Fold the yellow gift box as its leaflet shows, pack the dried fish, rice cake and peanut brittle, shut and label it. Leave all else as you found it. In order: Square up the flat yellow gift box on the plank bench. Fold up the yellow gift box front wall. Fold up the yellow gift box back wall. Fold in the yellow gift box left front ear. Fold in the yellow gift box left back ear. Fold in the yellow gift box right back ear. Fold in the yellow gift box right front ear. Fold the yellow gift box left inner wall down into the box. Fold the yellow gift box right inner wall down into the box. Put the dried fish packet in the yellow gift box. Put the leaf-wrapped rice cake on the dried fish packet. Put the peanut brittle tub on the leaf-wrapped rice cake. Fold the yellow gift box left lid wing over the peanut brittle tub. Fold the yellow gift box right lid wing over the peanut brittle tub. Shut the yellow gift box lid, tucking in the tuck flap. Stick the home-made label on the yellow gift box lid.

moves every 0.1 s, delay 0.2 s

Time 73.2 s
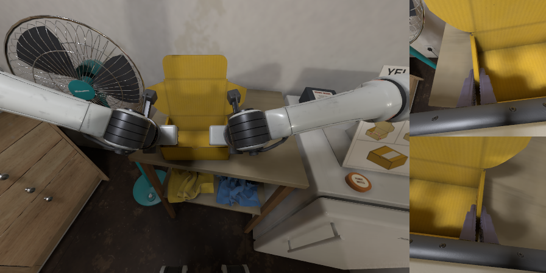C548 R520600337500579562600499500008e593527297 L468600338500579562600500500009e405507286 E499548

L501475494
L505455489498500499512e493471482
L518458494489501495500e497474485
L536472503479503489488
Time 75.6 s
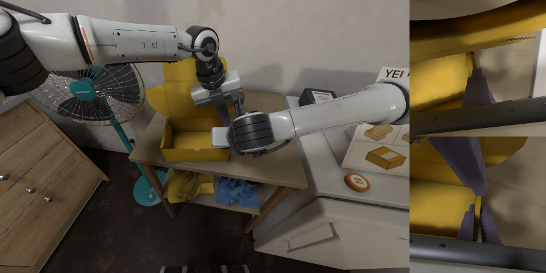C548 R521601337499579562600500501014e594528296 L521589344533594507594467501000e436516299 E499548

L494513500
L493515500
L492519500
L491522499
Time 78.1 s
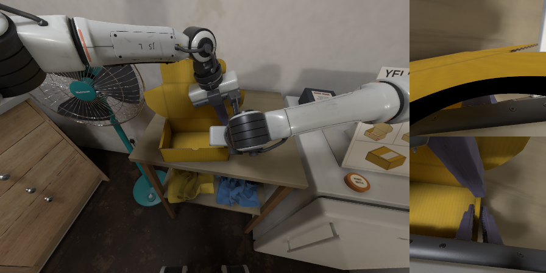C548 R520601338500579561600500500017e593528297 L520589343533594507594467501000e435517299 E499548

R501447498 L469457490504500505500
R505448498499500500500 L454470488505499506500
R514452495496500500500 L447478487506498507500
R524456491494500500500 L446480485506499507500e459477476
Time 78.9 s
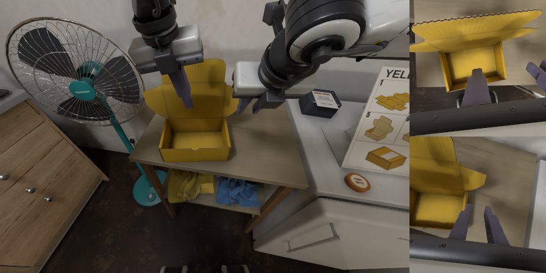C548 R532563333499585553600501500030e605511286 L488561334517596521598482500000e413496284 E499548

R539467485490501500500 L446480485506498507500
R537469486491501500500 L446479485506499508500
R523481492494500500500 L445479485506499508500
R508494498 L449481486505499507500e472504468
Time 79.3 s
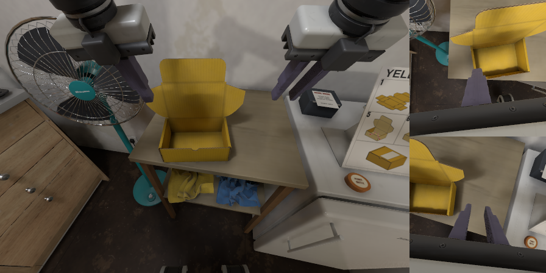C548 R549548327499591541600502499030e616509275 L464552328508595531600492501000e397493270 E499548

L468489492503499504500
L488496498
L499500500
hold
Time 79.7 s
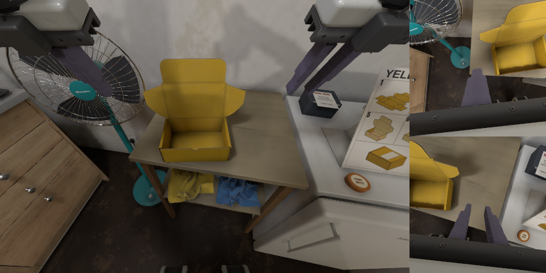C548 R553545325499593537600502499030e618509272 L448545323500593538600499502000e385494258 E499548

hold
hold
R500500499
R500499498
hold
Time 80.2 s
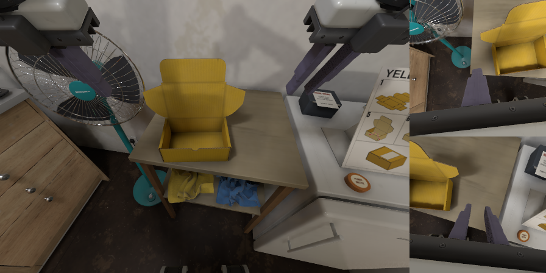C548 R553545325499593537600501499030e618509272 L447545323500593538600499502000e385494257 E499548

hold
hold
R500499500 L500499500
R500494500e500491499 L500493500e501493501
R500486500e500482499 L500485500e501484501
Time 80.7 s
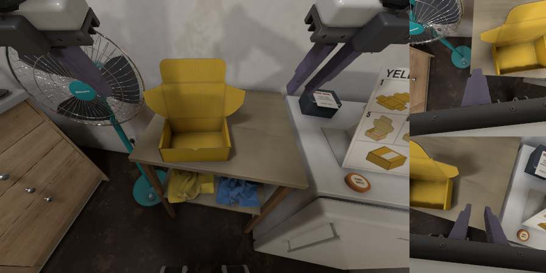C548 R553545325499593537600501499030e618508272 L447545323500593538600500502000e385494257 E499548

R500478500e500477499 L500479500e501478501
R500474500e499476500 L500475500e501477500
R500474500e498476501 L500473500e502477500
R500476500e499478501 L500476500e501478500
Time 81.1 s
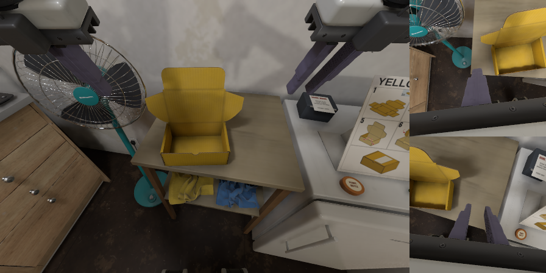C548 R553544325499593537600501499030e618509272 L447545323500593537600500502000e385495258 E499548

R500479500e500479500 L500479500e501478500
R500483500e500480500 L500483500e500480501
R500489500e501484500 L500489500e499484501
hold
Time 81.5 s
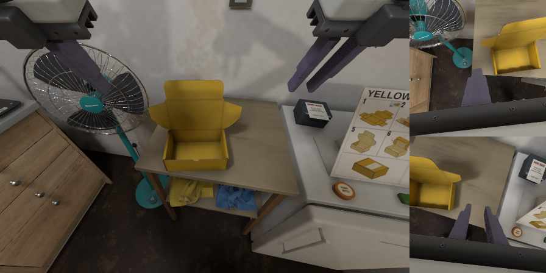C548 R552543325499593537600501499030e618508272 L447543323500593538600500502000e386495257 E499548

R500500500
hold
hold
hold
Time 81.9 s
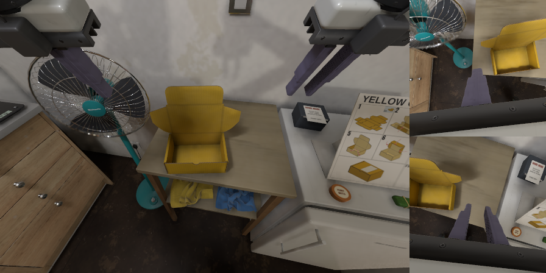C548 R552545325499593537600501499030e618508271 L447545323500593537600500502000e385494258 E499548

E496500
E479498
E451496
E418494
E387492
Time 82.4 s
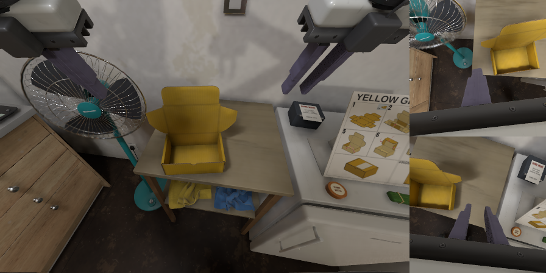C548 R548545327497593537600501504030e616508277 L443545320498593538600499506000e384494252 E497547

E364491
E351490
E349489
E358490
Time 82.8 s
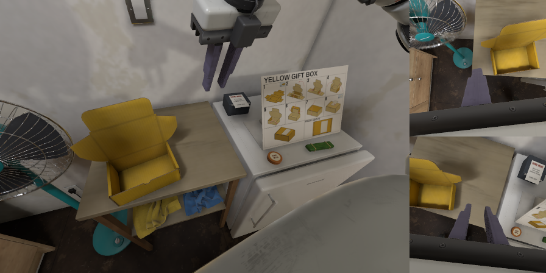C546 R497546337480593532587501550030e581509324 L408546282481593532585499552000e387495194 E469545

E377491
E405493
E439496
hold
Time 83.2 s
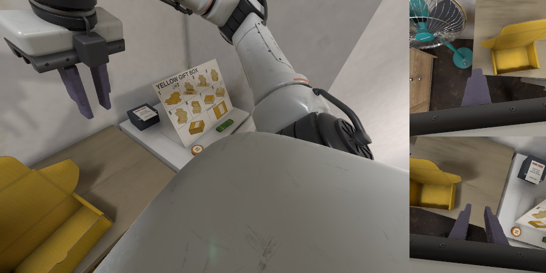C543 R437547315466593515543501590030e513510352 L394547220466593516541499591000e427496135 E434543

hold
hold
hold
hold
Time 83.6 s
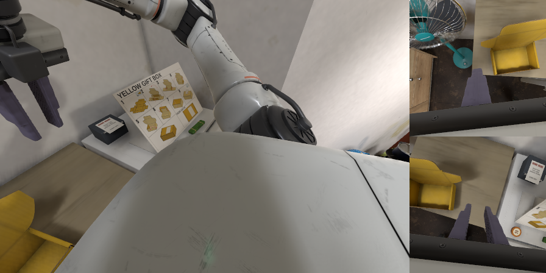C543 R424547304464593509529501596030e494510352 L397547203464593510526499596000e442496125 E426542

hold
R503501499495517500510
R507502499489534500521
R508502498487539501500
R508502498487539501531
R508503498487540500500e502494498
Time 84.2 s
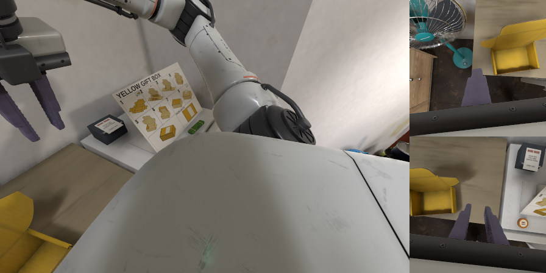C543 R426547304466594511551509585030e493509352 L397547203464593510526499597000e442496125 E425542

R508503498486540500521e504494499
R508502497486540501500
R508502498487540501510
R508503498487539500500
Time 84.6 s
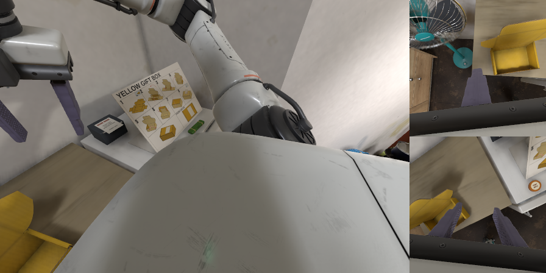C543 R429548303472595510590522539072e494507351 L397547203464593510526499597000e442496125 E425542

R507503497488536500500
R504501498492523500500
hold
R500500500
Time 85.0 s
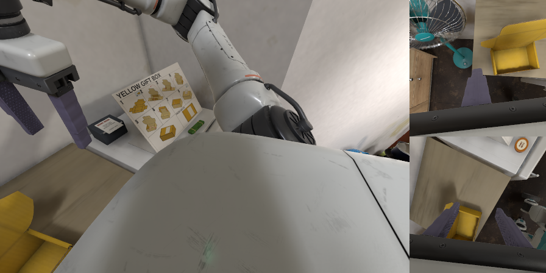C543 R433550302477597507595524479082e495507352 L397547203464593510526500597000e442496125 E425542

R500500500500500500500
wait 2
B500500504
B501500512
B502500521
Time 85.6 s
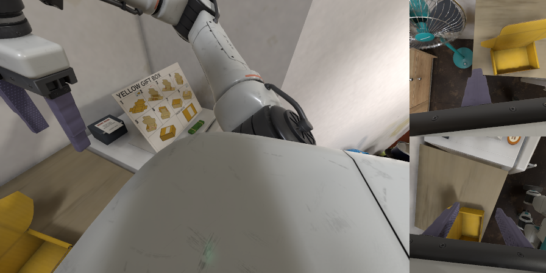C543 R433549302477597506593523471082e496507352 L397547203464593510526499597000e442496125 E425542

R499500499 L500500499 B503500529
L500500499 B504500537
B505500545
L500500499 B505500552
